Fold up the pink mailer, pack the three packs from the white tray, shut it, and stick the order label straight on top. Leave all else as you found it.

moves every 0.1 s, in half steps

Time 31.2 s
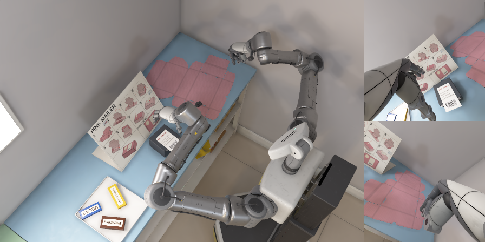C558 R571864565500600500419500558000t522548587i519552635m507547580r489543571e667863559 L491863473500600500581500442104t509510633i525388635m506387635r489387631e484838376

R502470496e497474502 L502470496e498474501
R501462497e496466501 L501462497e498466501
R501456497e496460501 L501456497e499460503
R499450496e494456502 L499450496e501456502
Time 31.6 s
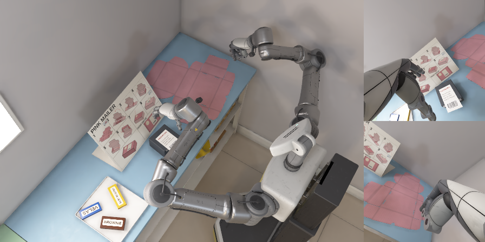C558 R572856565500600500419500558000t522548587i519552635m507547580r489543571e667855559 L491854473500600500581500442104t509510633i525388635m506387635r489387631e484830376

R499442496e489456502 L499444496e502454503
R501448497e491460501 L501450497e499458503
R501452497e494460502 L501454497e499458503
R502458496e497460502 L501458497e499460503
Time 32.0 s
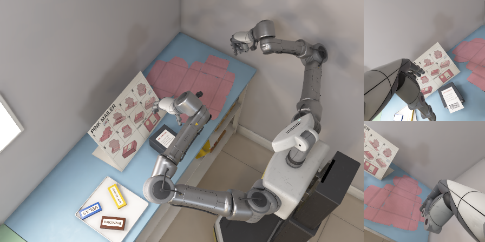C558 R571846565500600500419500558000t522548587i519552635m507547580r489543571e666846559 L491844473500600500581500442104t509510633i525388635m506387635r489387631e484821376

R502456496e496460501 L501456497e499460503
R501456497e496460501 L502456496e499460503
R501456497e496460501 L502456496e499462503
R501458497e496464501 L501460497e498464501
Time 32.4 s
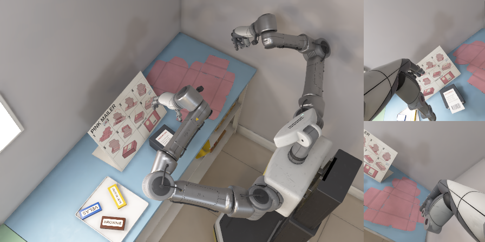C558 R572837565500600500419500558000t522548587i519552635m507547580r489543571e666837559 L491835473500600500581500442104t509510633i525388635m506387635r489387631e484812376

R502460496e494464502 L501460497e498464501
R501456497e494462502 L501456497e499460503
R501456497e494460502 L499456496e499460503
R499456496e494460502 L499458496e498460501
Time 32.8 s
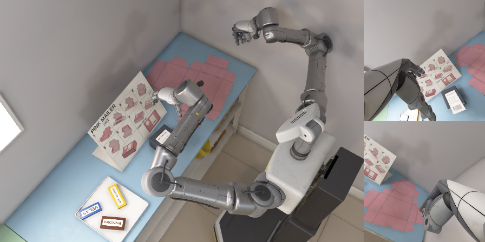C558 R572829565500600500419500558000t522548587i519552635m507547580r489543571e666828559 L491827473500600500581500442104t509510633i525388635m506387635r489387631e484803376

R501454494e494460502 L502456496e498460501
R502454496e496460501 L502454496e499460503
R501456497e496462501 L501456497e499462503
R501460497e496464501 L501460497e499464503
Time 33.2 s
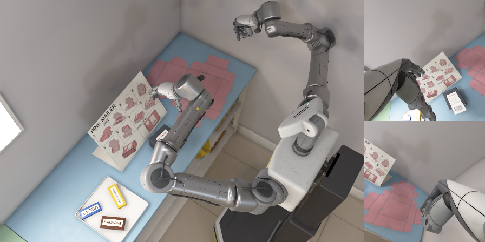C558 R571820565500600500419500558000t522548587i519552635m507547580r489543571e666820559 L491818473500600500581500442104t509510633i525388635m506387635r489387631e484795376

R501460497e494466502 L501460497e499464503
R502458496e494464502 L499460496e499464503
R502460496e497464502 L499462496e498464501
R501458494e496462501 L502458496e498462501
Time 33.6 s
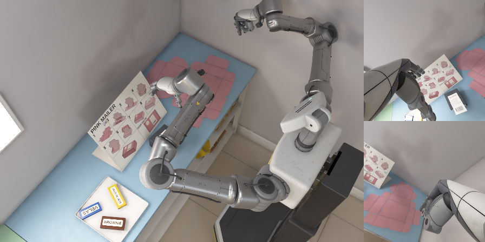C558 R572812565500600500419500558000t522548587i519552635m507547580r489543571e666812559 L491810473500600500581500442104t509510633i525388635m506387635r489387631e484787376

R499456496e494462502 L502456496e499462503
R501456497e492464503 L501458497e499464503
R501460497e494466502 L501460497e499464503
R501462497e494466502 L501462497e499464503
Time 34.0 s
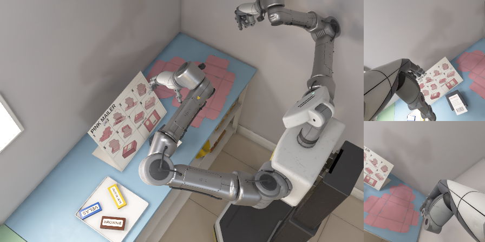C558 R571804565500600500419500558000t522548587i519552635m507547580r489543571e666803559 L491802473500600500581500442104t509510633i525388635m506387635r489387631e484778376

R502460496e496464501 L501462494e498466501
R502460496e497464502 L501462494e498466501
R501458494e494464502 L499460496e499464503
R499460496e494466502 L501460497e499464503
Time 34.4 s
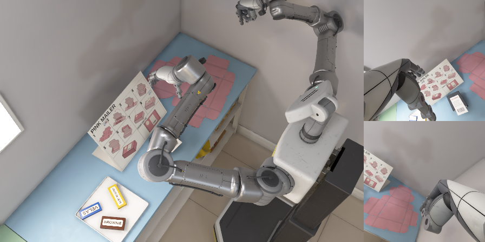C558 R572796565500600500419500558000t522548587i519552635m507547580r489543571e666795559 L491794473500600500581500442104t509510633i525388635m506387635r489387631e484770376

R501462497e494466502 L501460497e499466503
R501464497e496468501 L502464496e498468504
R502458496e494464502 L502460496e499464503
R501460494e494464502 L501460494e498464501
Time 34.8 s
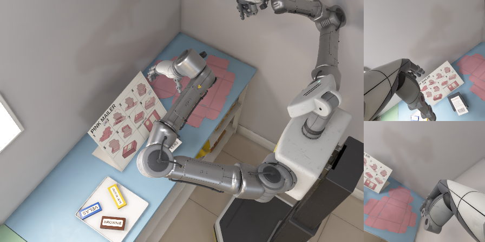C558 R572788565500600500419500558000t522548587i519552635m507547580r489543571e667787559 L491786473500600500581500442104t509510633i525388635m506387635r489387631e484762376

R502456496e494462502 L499458496e498462501
R501456497e494462502 L499458496e499462503
R501458497e494464502 L501460497e499464503
R499464496e494468502 L501464497e499466503
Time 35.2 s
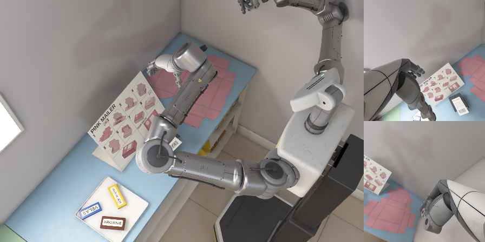C558 R572780565500600500419500558000t522548587i519552635m507547580r489543571e667779559 L491778473500600500581500442104t509510633i525388635m506387635r489387631e484754376

R501470494e497470502 L501468497e497470502
R502476496e498474501 L501474494e496474501
R502482496e498482501 L501484494e498484504
L501492494e499494503
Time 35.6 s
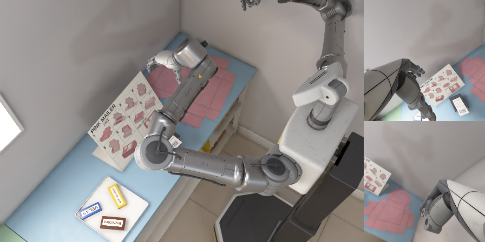C558 R572776565500600500419500558000t522548587i519552635m507547580r489543571e667773559 L491774473500600500581500442104t509510633i525388635m506387635r489387631e483748376

R499494496
hold
hold
hold
hold
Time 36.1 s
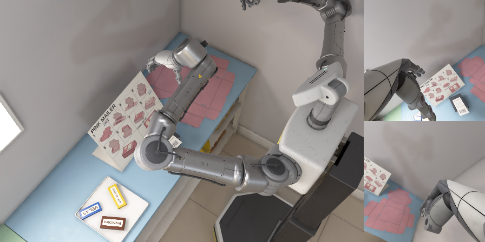C558 R571775565500600500419500558000t522548587i519552635m507547580r489543571e667773559 L491774473500600500581500442104t509510633i525388635m506387635r489387631e483748376

R501498497
R491500501502498503500
R477502505502494506500e477524508
R463508512502490511500e464542511
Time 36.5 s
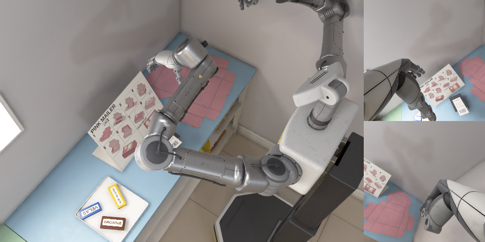C558 R568776566497600500417497556000t522548587i519552635m507547580r489543571e666775559 L491773473500600500581500442104t509510633i525388635m506387635r489387631e483748376

R449512521501488516500e455558512
R438518529504488521500e447572511
R430528536505488523500e442586507
R425538539507488526500e435602499
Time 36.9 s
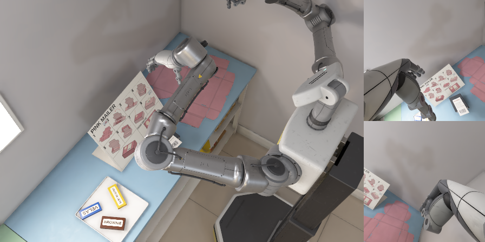C558 R554781574482598501414484548000t522548587i519552635m507547580r489543571e656789561 L491773473500600500581500442104t509510633i525388635m506387635r489387631e484748376

R424550545507490529500e431616490
R424566552509492528500e431628478
R430582558510498527500e429634465
R437600558511502524500e431638449
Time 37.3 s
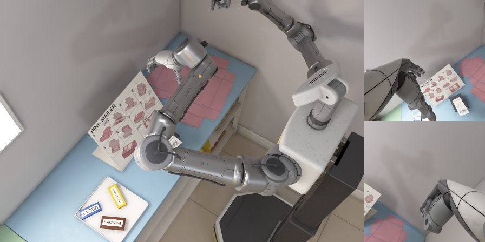C558 R538795586464593505416465543000t522548587i519552635m507547580r489543571e642813557 L491774473500600500581500442104t509510633i525388635m506387635r489387631e484748376

R446620557513506520500e433638434
R457638552514510515500e439634421
R470654541513514508500e443628408
R481664529511514502500e448618398
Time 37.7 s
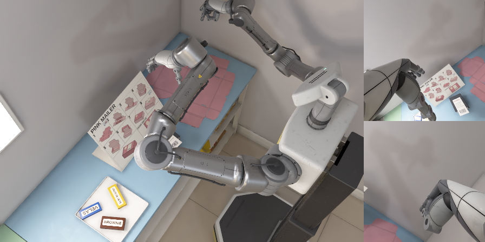C558 R529825597457589514423455545000t522548587i519552635m507547580r489543571e631840542 L491774473500600500581500442104t509510633i525388635m506387635r489387631e484748376

R488670515512514497500e452606393
R496672501513514491500e460592390
R503664486511512488500e464578394 L501498497
R509650477510510486500e471562400
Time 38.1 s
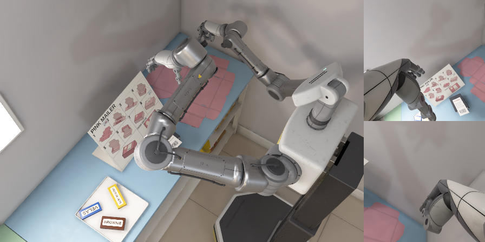C558 R529859597463590523424457548000t522548587i519552635m507547580r489543571e623860521 L491774473500600500581500442104t509510633i525388635m506387635r489387631e484748376

R512634471507508486500e474548409
R511612469507506486500e479536423
R509588470506504487500e482526440
R509560477503504491500e485516459
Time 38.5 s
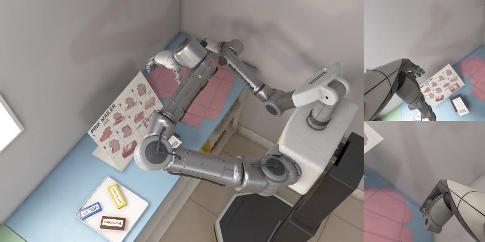C558 R531881592472592528422462549000t522548587i519552635m507547580r489543571e620868504 L491773473500600500581500442104t509510633i525388635m506387635r489387631e484748376

R506532487501502494500e489506476
R505512492
R502502496
hold
hold
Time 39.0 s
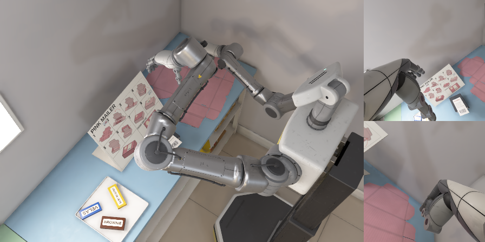C558 R531885591474592528421463549000t522548587i519552635m507547580r489543571e619869501 L491773473500600500581500442104t509510633i525388635m506387635r489387631e484748376

hold
hold
R503496498
R503494498
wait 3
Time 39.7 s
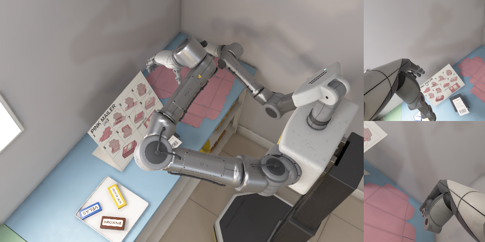C558 R531884591474592528421463549000t522548587i519552635m507547580r489543571e619869501 L491773473500600500581500442104t509510633i525388635m506387635r489387631e484748376

B502496500
B506485499
B512471498
B517458497
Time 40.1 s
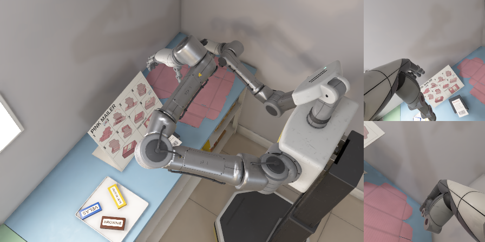C558 R533883595474592529421463549000t522548587i519552635m507547580r489543571e620869507 L491773477501600501581500442104t509510633i525388635m506387635r489387631e485748382

B520450496
B520449496
B518455496
B513466497
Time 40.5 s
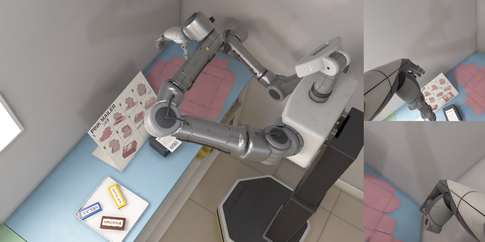C558 R541885621474592528422463551000t522548587i519552635m507547580r489543571e627869528 L499774504500600499581499441104t509510633i525388635m506387635r489387631e490748405

B507481498
hold
hold
hold
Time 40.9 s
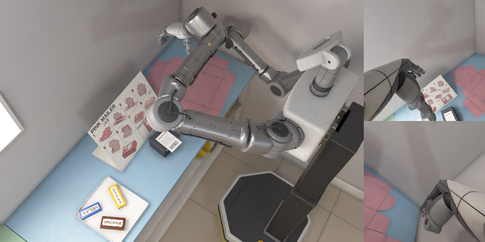C558 R543884624474592529422463551000t522548587i519552635m507547580r489543571e629870533 L500773506500600500580500441104t509510633i525388635m506387635r489387631e491748409

hold
hold
hold
hold
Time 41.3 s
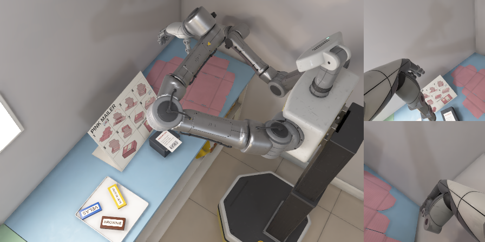C558 R543884625475592529422463551000t522548587i519552635m507547580r489543571e629869533 L500774508500600499580500440104t509510633i525388635m506387635r489387631e491748410

hold
hold
hold
hold
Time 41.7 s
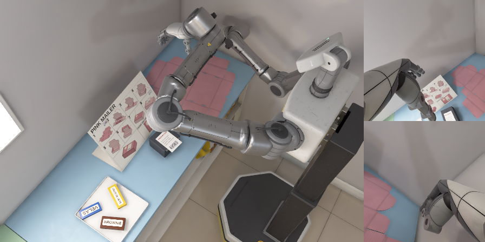C558 R543884624475592529422463551000t522548587i519552635m507547580r489543571e629869533 L500773507500600500580500440104t509510633i525388635m506387635r489387631e491748410

L500506507
L493520519501500502500e493528522
L482540535502500506500e487554539
L474564552503500508500e486580555
